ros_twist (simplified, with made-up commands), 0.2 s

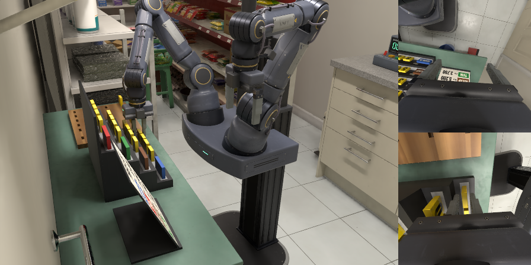R 355 -156 69, 0 0 -100, -99 10 0, 26. L 241 360 331, 0 0 -100, 0 100 0, 110. Base. Camera 788 1098 724, -44 -78 -45, -87 49 0

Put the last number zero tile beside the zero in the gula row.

right_twist: {linear: {x: -0.001, y: 0.003, z: 0.052}, angular: {x: 0.00, y: 0.00, z: 0.00}}
right_gripper: {position: 0.026}
left_twist: {linear: {x: 0.000, y: 0.000, z: 0.000}, angular: {x: 0.00, y: 0.00, z: 0.00}}
left_gripper: {position: 0.110}
cmd_vel: {linear: {x: 0.000, y: 0.000}, angular: {z: 0.00}}
